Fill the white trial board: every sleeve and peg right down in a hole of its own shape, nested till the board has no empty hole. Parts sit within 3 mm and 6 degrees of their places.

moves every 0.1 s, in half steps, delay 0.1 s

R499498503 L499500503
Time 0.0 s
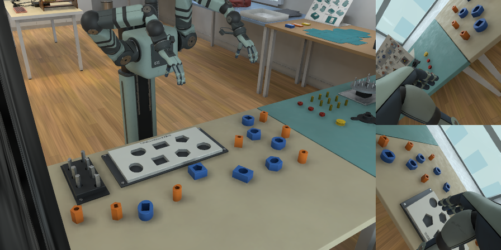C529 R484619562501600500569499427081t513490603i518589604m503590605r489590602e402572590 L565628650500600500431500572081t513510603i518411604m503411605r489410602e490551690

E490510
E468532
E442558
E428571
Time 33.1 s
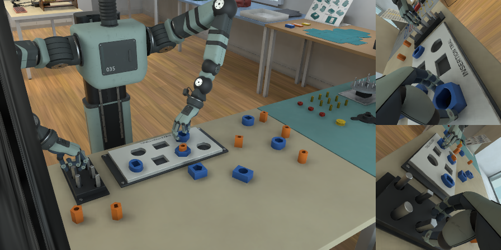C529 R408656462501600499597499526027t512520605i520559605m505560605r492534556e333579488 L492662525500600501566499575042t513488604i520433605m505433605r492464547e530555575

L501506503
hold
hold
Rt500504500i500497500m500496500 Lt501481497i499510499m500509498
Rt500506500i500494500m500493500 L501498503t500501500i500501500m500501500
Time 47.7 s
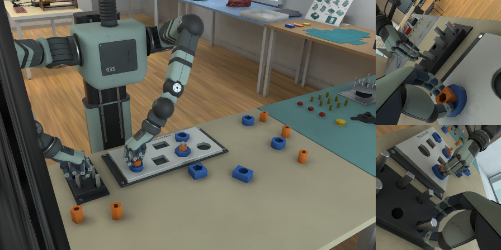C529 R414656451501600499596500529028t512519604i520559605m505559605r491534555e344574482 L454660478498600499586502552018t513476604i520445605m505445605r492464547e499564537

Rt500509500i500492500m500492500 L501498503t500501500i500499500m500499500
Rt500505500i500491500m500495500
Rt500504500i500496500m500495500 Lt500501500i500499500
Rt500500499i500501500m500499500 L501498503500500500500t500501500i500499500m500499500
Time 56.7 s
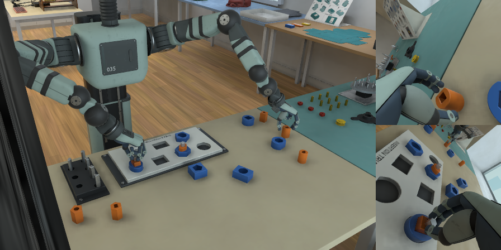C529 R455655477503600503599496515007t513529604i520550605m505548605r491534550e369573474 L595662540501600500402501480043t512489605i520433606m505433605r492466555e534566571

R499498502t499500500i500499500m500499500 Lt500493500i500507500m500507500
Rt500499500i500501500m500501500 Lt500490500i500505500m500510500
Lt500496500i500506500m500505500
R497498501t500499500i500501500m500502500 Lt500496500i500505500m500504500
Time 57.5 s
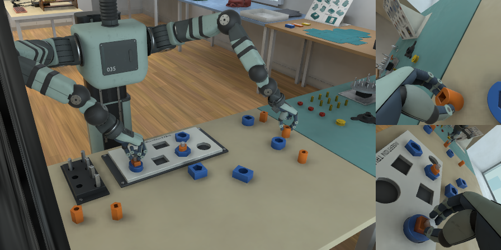C529 R455654476503600503599496515016t512525604i520554605m505552605r491534550e368573474 L595662540501600500402501480023t513478604i520443605m505443605r492466554e534566571

R486472496498490499500r500500504 L495462502500504500500t502480493
R461476485498474499500 L478446499500522500500t501483495i499510498m500510497r500500498
R434482470497456501500 L457440494499542502500t501486496i499508498m500508497r500500498
R413490459497442501500r501500501 L428452490499558502500t500489497i499506499m500506498r500500498
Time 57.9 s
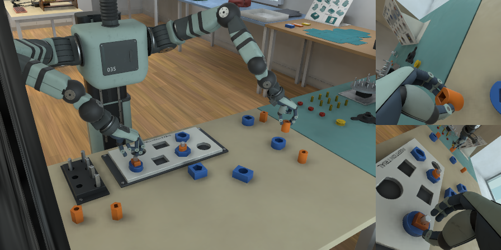C529 R450650474503600502596497528025t512521604i520558605m505558605r491534555e365571475 L592654540501600500400501491022t513478604i520443605m505443605r492466552e533560575

R408494456497436501500 L407470487500564500500t500492498i500504499m500505499r500500498
R410498455497438501500r500500501 L399486485498568499500t500494499i500503499m500504499r500500498e493466565
R418500459496442500500 L397496485499568502500t500495499r500499498e496478562
R435498469496454500500 L399500485499568502500
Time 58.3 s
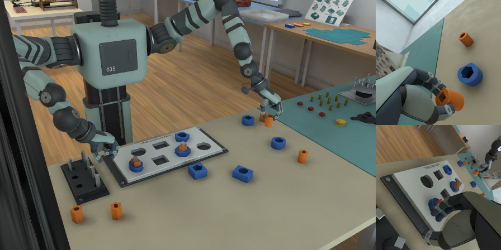C529 R431649465502600501575498567025t512521604i520558605m505559605r492534555e361567477 L574648537501600500407501536024t513479604i520443605m505443605r492466549e530549589

R453498479497468501500 L397498485500568500500t500493499
R474498490499484502500 L396498486500568500500t500491498
R490500498499494502500 L396498486499568502500t500490498i500504500r500499499
L395498484499568502500
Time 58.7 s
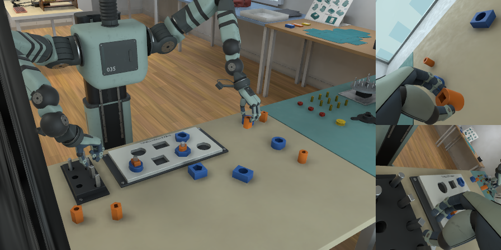C529 R423649461502600499560499580025t512521604i520558605m505559605r491534556e364564478 L552648534501600500435500576024t512479604i520443605m505443605r492465548e529546599

L399498485500568500500m500505498
L399498485500568500500t501492498e506510511
L396498486500568500500t501494499i499503499m500504499
L396498486500568500500t500495499i499502499m500503499r500500501
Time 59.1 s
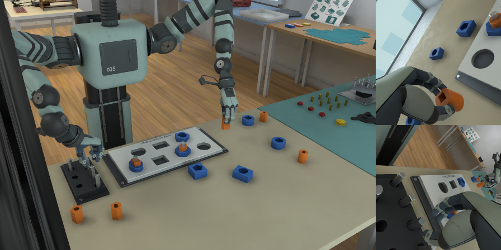C529 R423649461501600499560500580025t512521604i520558605m505559605r491534556e365563478 L531648531500600500479500598024t512479604i520443606m505443605r492464547e530547603

L399498485500568500500t500496499r500501502
L399498485499568502500
L399500485499566502500t500493499
L405502488500562500500t501489498i500504500m500505499
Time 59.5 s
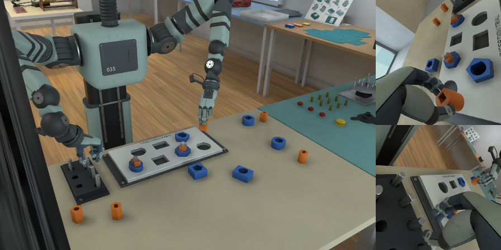C529 R423649461501600499560500580025t512521604i520558605m505559605r491534556e365563478 L510648528500600500528500596024t512480604i520443605m505443605r492465549e530547599

L415504490500556500500t501488497i500505499m500506498r500499499
L433508492500544500500r500499498
L454512495499532502500t500492498i499504499m500505498
L477508498499518502500t500494499i499503499m500504499
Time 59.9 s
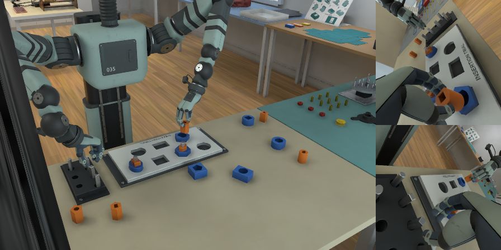C529 R423649461501600499560500580025t512521604i520558605m505559605r491534556e365563478 L493650526501600500561499579023t513479604i520443605m506443605r492464548e528547587

Li500502499
Lr500500501
Lt500492499
hold
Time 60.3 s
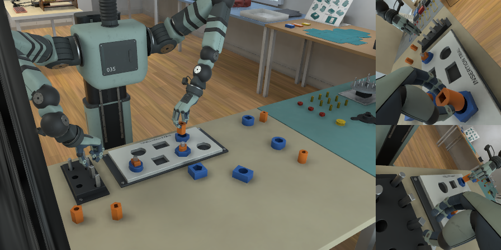C529 R423649461501600499560500580025t512521604i520558605m505559605r491534556e365563478 L491650525500600500565500576024t513480605i520443605m506443605r492464548e528547584

Lt501492498i499503499
L502500501t501493498
Lt500494499i500503500
L501500503t500493498i500503500
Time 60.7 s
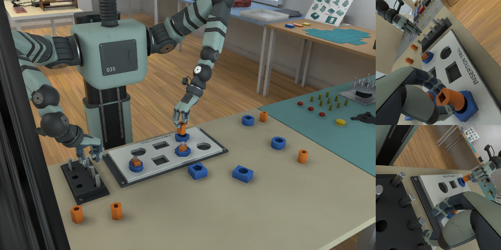C529 R423649461501600499560500580025t512521604i520558605m505559605r491534556e365563478 L492650525500600500565500576024t513479604i520443605m506443605r492464548e528548584

Lt500490498i500504500m499506498
Lm499505498r500500499
Lt501492498
R498506505 L499502502497500497500t500494498i499503499m500504498
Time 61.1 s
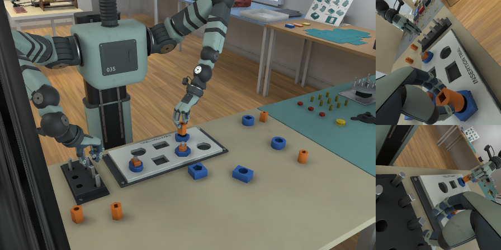C529 R423649461501600499560500580025t512521604i520558605m505559605r491534556e365563478 L492651525500600500565500576024t513479604i520443606m505443605r492464548e528548584

R497516512 L500506504494500495500t500495499i500502499m500503499r500500501
R496524514 L500508504494498495500r500501501
R497526512 L500506504t501490498i500504499m500505498
R497524507 L499506502t501486497i499506499m500507498
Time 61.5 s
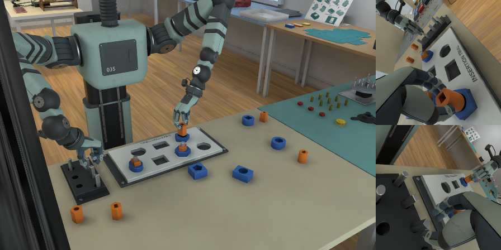C529 R423653463501600499560500580025t512521604i520558605m505559605r491534556e364565478 L492652526503600497564501577024t513480604i520443605m505443605r492464548e529548584

R497518503 L499506502r500499499
R499510502 L499510502
L501518503t501489498i499505499m500506498
L501524503t500491498i500504499m500505498
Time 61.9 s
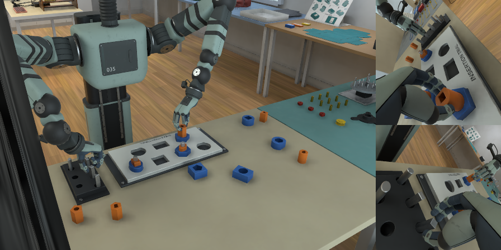C529 R422656463501600499560500580025t512521604i520558605m505559605r491534556e365567477 L492654526503600497564501577023t513479604i520443605m505443605r492464548e529550583

R499498502 L501526503t500493498i500503499m500504498
L499522502t500494499i500502500m499504499
L499516502t500495499m499503499r500501501
L501508503t500493499m500505499
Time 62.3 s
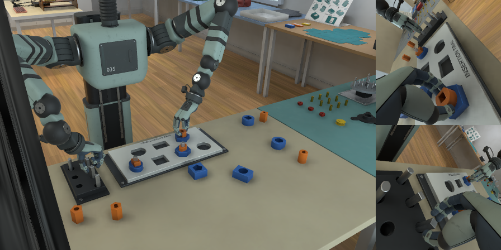C529 R422656463501600499560500580025t512521604i520558605m505559605r491534556e365567477 L492659526503600497564501577024t513479604i520442606m505443605r492464548e531554580

Li499503499
Lt500495499m500504499
Lt500496499i500502499r500500501
Lt500497499
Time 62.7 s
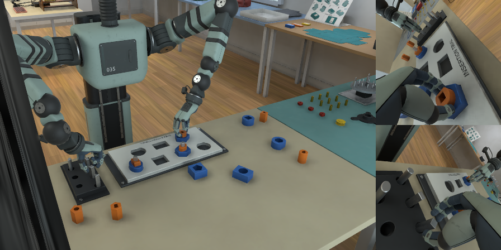C529 R422656463501600499560500580025t512521604i520558605m505559605r491534556e365567477 L492660526503600497564501577024t513479605i520442605m506442606r492465548e531555580

Lt500496499r500500502
Lt500493498i499504499m500505498r500500501
R500498504 Lt501490498i499505499m500506498r500500499
Lt501489498i499506499m500507498
Lt501487497m499508497r500499498
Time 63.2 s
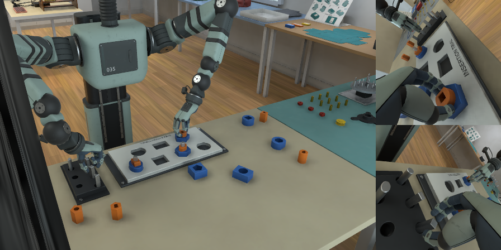C529 R422656463501600499560500580025t512521604i520558605m505559605r491534556e365567477 L492660526503600497564501577024t513479604i520442605m506443605r492465549e531555580

Lt501488497
L499500502t500490498m499507498r500499498
Rt500501500i500499500m500498500 Lt500493498i500504499m500505498r500500499
Rt500504500i500496500m500495500 L499498502t500498500i500501500m500502500r500501500
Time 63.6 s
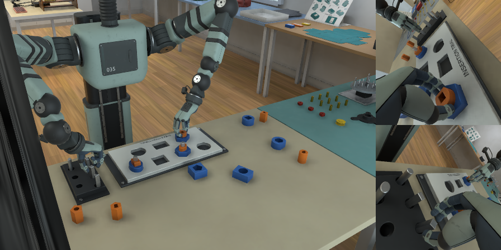C529 R422656463501600499560500580025t512521604i520558605m505558605r491534556e365567477 L492660526503600497564501577023t513479604i520443605m505443605r492464547e531555580

R499498502i500496500m500495500 Lt501500500i500499500m500499500r500500501
Rt500504500i500496500m500495500 Lt500501500r500500501
Rt500503500i500496500m500495500 L501498503i500499500m500499500
Rt500503500i500496500 Lt500501500i500499500m500499500
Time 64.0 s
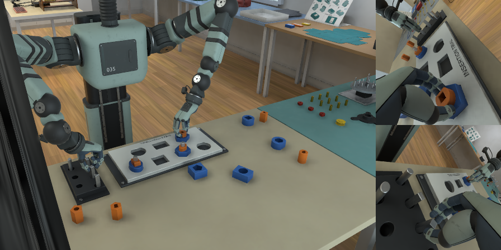C529 R422656463501600499560500580015t512525604i520554605m505553605r491534556e365567477 L492660526503600497564501577027t513480605i520441605m505441606r492464548e531554580

Rt500503500i500496500 L499496502t500503500i500497500m500497500
Rt500501500i500499500 L499494502t500506500i500493500m500493500r500501502
Rt501505498i500498499m500496498r500500498 L499488502t500509500i500491500m500491500r500501504
Rt501506498 L499478502t500511500i500490500m500490500r500502505
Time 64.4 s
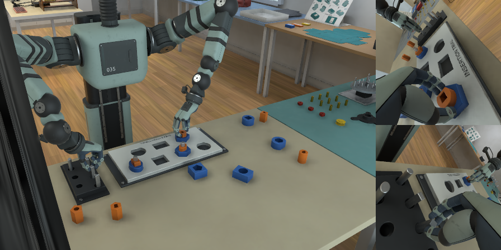C529 R422656463501600499560500580010t512527604i520550605m505550605r491534556e365567477 L492659526503600497564501577036t513484605i520436606m505436606r492465549e531554580

Ri499497499r500500497 L504470502500494500500t500511500i500490500m500490500r500501504
R499498502t500505499 L522472501500480500500t500511500i500489500m500489500r500501503
R499494502m500497499r500500498 L541480501500462500500t500508500i500493500r500500502
R499482502r500500498 L562488499501448503500e509498539
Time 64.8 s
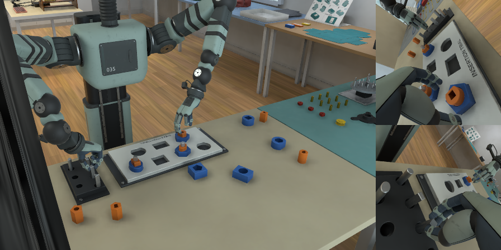C529 R422656463501600499560500580009t513528604i519550605m505549605r491534552e365567477 L495654525503600497556501583062t513498605i520422606m505423606r492466554e530550584

R501466503r500500498 L575494499501440503500
R508446510e491480509 L580498499502438501500
R521434521500502500500r500501498 L579498500500438500500
R542442539 L578498498500436500500
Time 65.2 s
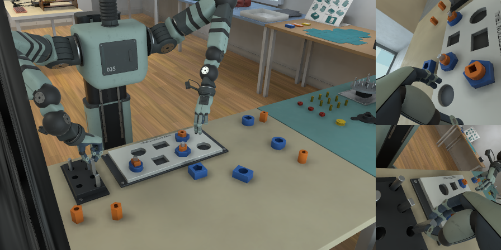C529 R424648464501600499560500580009t513528604i519550605m505549605r491534550e363563478 L511653525503600499517500599067t513501605i520421606m505421606r492466555e531550591

R560458556 L580500499500436500500
R573476568 L580500499500438500500
R578490570500502500500r500501499 L580500499500436500500
R579498573 L580500499502436501500
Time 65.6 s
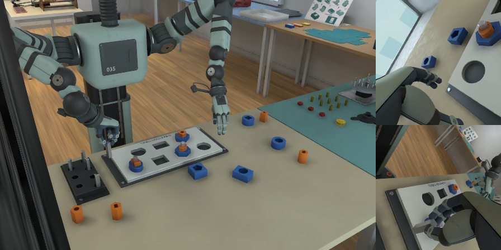C529 R437640476501600499561500580009t513528604i519550605m505549605r491535549e366560479 L528653524502600500471501596067t513501605i520421606m505421606r492466555e530548591

R577498572501502498500e551510490 L578498498500436500500e489496460
R577498572501502498500e559514491 L578498498500436500500
R577500572 L577498500500436500500
R577500572500502500500 L580498499499434502500
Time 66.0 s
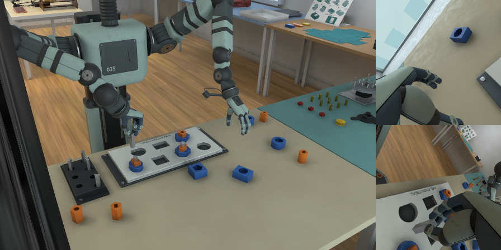C529 R454640490501600499562500579009t513528604i519550605m505549605r491536548e376561478 L545653523501600501431500573067t513501605i520421606m505421606r492466555e528547583

R577498572500504500500 L580498499498436499500
R577498572 L580498499498436499500
R577498572 L577498500498436499500
R575500571501502498500e578514517 L577498500500436500500
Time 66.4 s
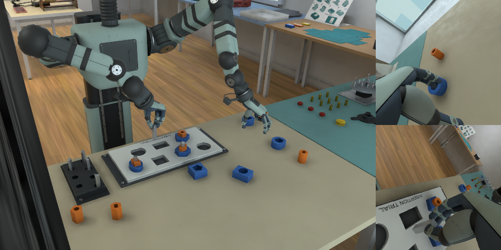C529 R471640505501600499563500578009t513528604i519550605m505549605r491536548e392561479 L562653522500600500406500534067t513501605i520421606m505421606r492466555e526549574

R576500569e578516522 L575498499500436500500
R570502564e574516525 L573498498498440499500
R561504558t499506498e568512529 L564502498499448497500
R546510545499502497500e553514524 L548504500501460498500
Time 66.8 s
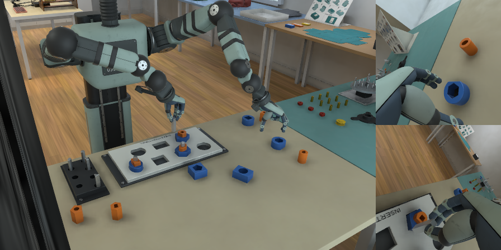C529 R487640519501600500564500577009t513528604i519550605m505549605r491536548e408564484 L578653521500600499401500490067t513501605i520421606m505421606r492466555e525557564

R530512531e536516516 L530506501500470500500
R511506514 L513502501498484499500
hold
R497498501 L497496501501500498500
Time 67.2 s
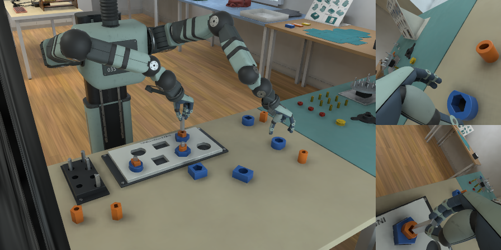C529 R493643524502600499564499576008t512528604i519550605m505549605r491536548e416566487 L584655521500600499404499472067t513501605i520421606m505421606r492466555e525565558

hold
L497498501
hold
hold
R494498499
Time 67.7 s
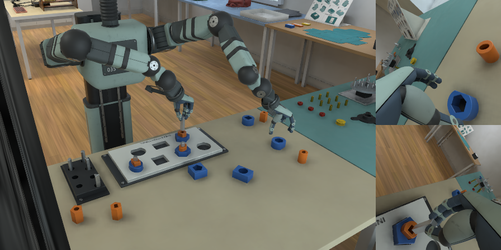C529 R493643524502600499564499576008t512528604i519550605m505549605r491536548e416566487 L584655521500600500404500472067t513501605i520421606m505421606r492466555e525565557

L495496502
hold
hold
hold
Rt500505499i500498500r500499501
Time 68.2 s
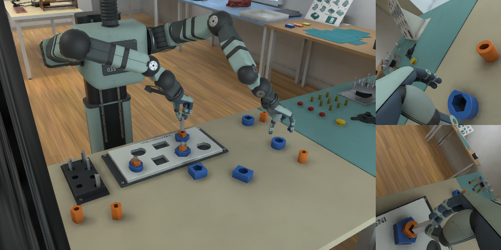C529 R493642524502600499564499576008t512528604i519550605m505549605r491536548e416566487 L583654521500600500404500472067t513501605i520421606m505421606r492466555e525565557

hold
hold
Ri500498499r500499501
hold
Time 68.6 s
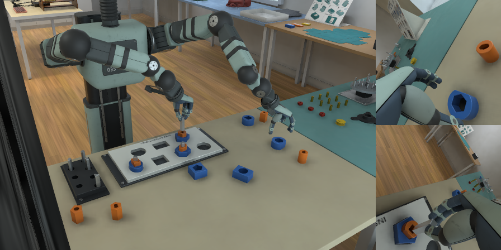C529 R493642524502600499564499576008t512528604i520550605m505549605r491535549e416566487 L583654521500600500404500472067t513501605i520421606m505421606r492466555e525565557

hold
hold
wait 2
R497504503501500503500 L497514501t500501500i500499500m500499500
R496510505 L496532498
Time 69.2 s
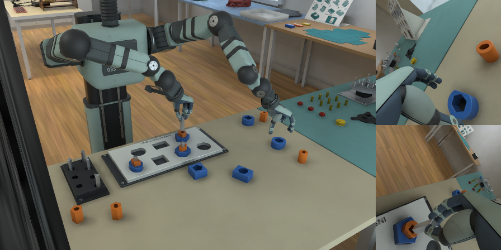C529 R493642524502600499564499576008t512528604i520549605m505549605r491534550e416566487 L583654521500600500404500472067t513501605i520421606m505421606r492466555e525565557

R497510503501498503500 L496542498
R497506501 L498540499501500498500
R497506501 L497530501
R497508501 L497520503
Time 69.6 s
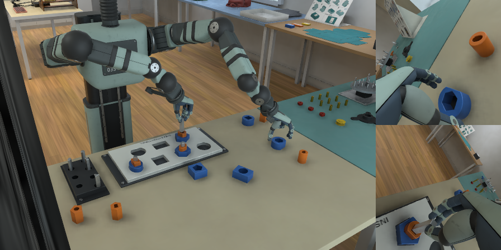C529 R493644524500600500564500577008t512528604i520549605m505549605r491534550e417567487 L583662521500600500404500472069t513502605i520420606m505420606r492466555e525570555

R497506501 L497508501
R497506501
L497498501
hold
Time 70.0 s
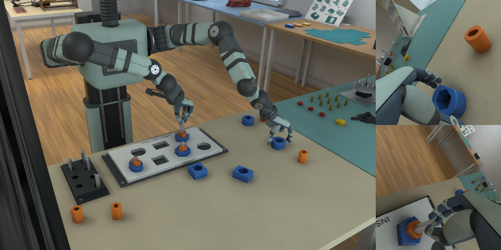C529 R493646524500600500564500577008t512528604i520549605m505549605r491534550e418568487 L583665521501600500404501472069t513502605i520420606m505420606r492466555e525573554

hold
R497506501
R497514501
R497520501
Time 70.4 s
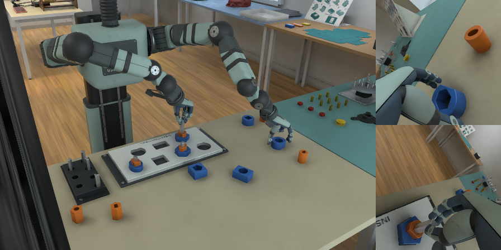C529 R493647524500600500564500577008t512528604i520549605m505549605r491534550e418568487 L583665521501600500404501472069t513502605i520420606m505420606r492466555e525573554

R497518501
R497518501
R496518500
R496518500
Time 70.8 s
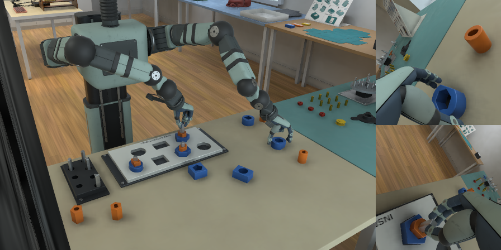C529 R493651524500600500564500577008t512528604i520549605m505549605r491534550e419571487 L583665521501600500404501472069t513502605i520420606m505420606r492466555e525573554

R497518501
R497514501
R497510501
hold
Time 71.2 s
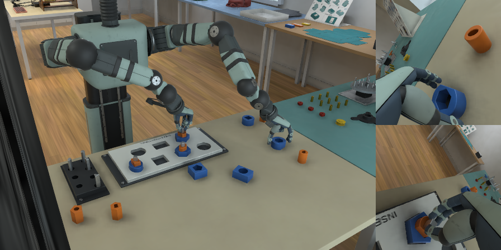C529 R493655524500600500564500577008t512528604i520549605m505549605r491534550e420573487 L583665521501600500404501472069t513502605i520420606m505420606r492466555e525573554

hold
hold
Rt500503500i500499500m500498500 Lt500497500i500502500m500503500
R497498501t501500500i500499500m500499500 Lt500493500i500506500m500506500
Rt500499500i500501500m500501500 Lt500491500i500509500m500509500
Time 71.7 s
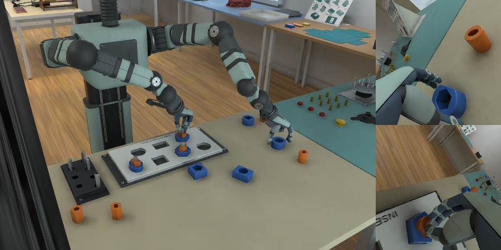C529 R493656524500600500564500577009t512528604i520549605m505549605r491534550e420573487 L583665521501600500404501472068t513501605i520421606m505420606r492466555e525573554

Lt500490500i500510500m500510500
Rt500499500i500502500m500502500 Lt500489500i500510500m500511500
R497498501i500502500 Lt500501500i500499500m500500499
R497494501t500495500i500505500m500505500 Lt501487499i499504499m500505498r500500499
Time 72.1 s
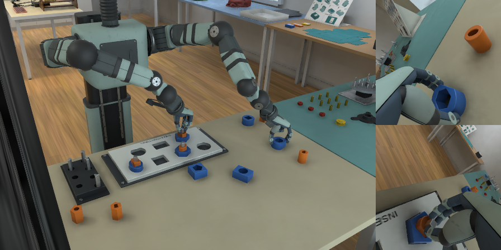C529 R493655524500600500564500577011t512526604i520551605m506550605r491534550e420573487 L583665521501600500404501472049t513493605i520431606m505431606r492466555e525573554

R497488501t500492500i500509500m500509500r500500503 L497494501t502472495i499511499m500511497r500500497
R496476498501502498500t500489500i500511500m500512500r500500504 L497480501t503463490i499517497m500517495
R492468490t500488500i500512500m500512500r500500504 L495462502500504500500t502465491
R480472462500506500500t500492500r500500503 L487436501500522500500t502463489i498521496m500521495r500500498
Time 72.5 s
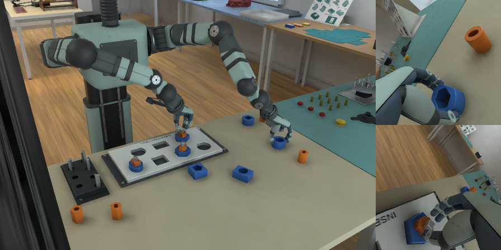C529 R493653524500600500564500577028t512519605i520559605m506559605r491534552e419572487 L583664521501600500404501472047t513490605i520430605m505430605r492466553e525572555

R468482435500510500500e455494473 L474422499502544501500r500500498
R458490413500514500500m500502500e442500467 L450426493502558501500r500500498
R453494400500516500500e438502468 L426440489502566501500t503463488r500500498
R453498395498516499500 L409464488503566499500
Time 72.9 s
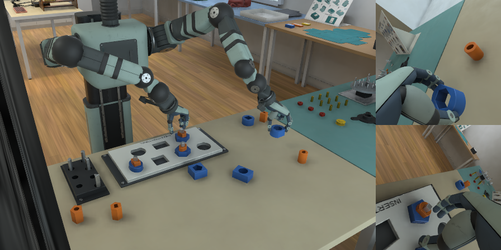C529 R487649512500600500569499572043t512511605i520567605m506567605r491534555e410569482 L579650520500600501400500499046t513490605i521431605m505431605r492466550e525556564

R454500394498516499500 L403482487503566499500r500499498
R455500396500514500500 L399494485502566501500e496472538
R454498398500514500500 L400496484502566501500e500480535
R453498395500516500500 L397498485500566500500
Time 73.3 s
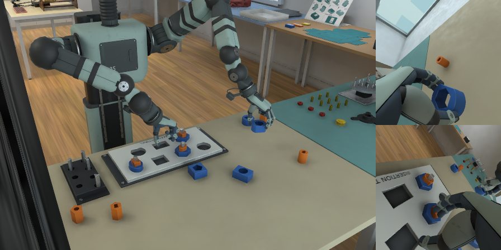C529 R478649490501600500577499564044t512511605i520567605m506568605r491534555e397569477 L559645517502600502411501545046t513490604i521431605m505431605r492465548e522545573

R453500395500516500500 L397498485501566498500t504464489i498519496m499520494r500499499
R455500396498516499500 L399498485501566498500
R455500396498516499500 L399498485501568498500
R455498396500516500500 L398500487501566498500t503464490i498518497m500519495
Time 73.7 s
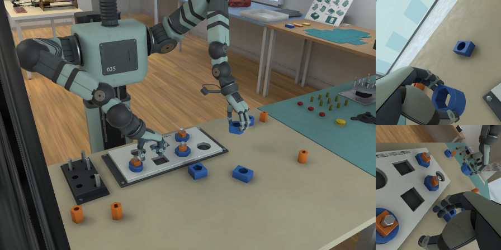C529 R468649468501600500584499555044t512511605i520567605m506568605r491534555e389570475 L538645514504600502442501582046t513490604i521432605m505431605r492464547e522542579

R455498396499516502500 L400498488501566498500
R454500398499516502500 L401498486501566498500
R455500401498516499500 L401498486501566498500
R456500403498514499500 L400498488501568498500t502465490m500518495
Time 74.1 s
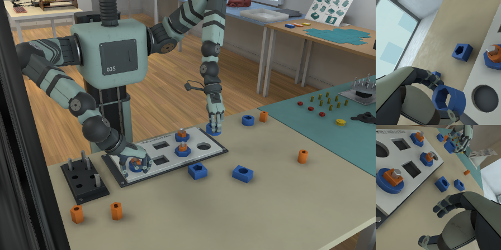C529 R458649446501600500589500545044t512511605i520567605m506568605r491534555e386573474 L517645511507600500486501599046t514490605i521432605m505431605r492464547e522541580

R461502412498512499500 L400498488499566497500e501512478
R469504431500510500500 L400498488498566499500
R479506453500508500500 L403500487498566499500
R489504480 L403498487498566499500
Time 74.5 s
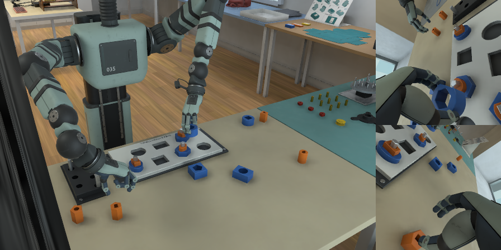C529 R450650427501600499593499537044t512511605i520567605m506568605r491534555e389579473 L496645509508600497534500594046t514490605i521432605m505431605r492464547e521543575

R495502496 L400498488499566497500
L402498489499566497500
L401500486496566498500
L403506487497566501500
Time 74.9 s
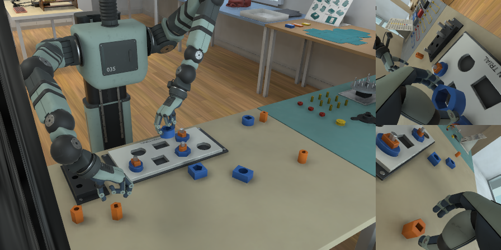C529 R448650424501600499594499535044t512511605i520567605m506568605r491534555e391582473 L476645506507600493574500567046t514490605i521432605m505431605r492464547e516543565

L409518488498564499500
L423534490498562499500
L440548493497556501500
L466550498497544501500
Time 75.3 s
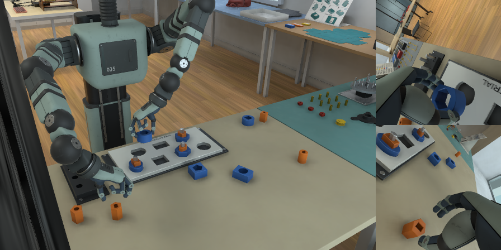C529 R448650424501600499594499535044t512511605i520567605m506568605r491534555e391582473 L457649503503599489597500526046t514490605i521432605m505431605r492464547e507548551

L487542501498530499500
L498522504498516499500
L500506504
hold
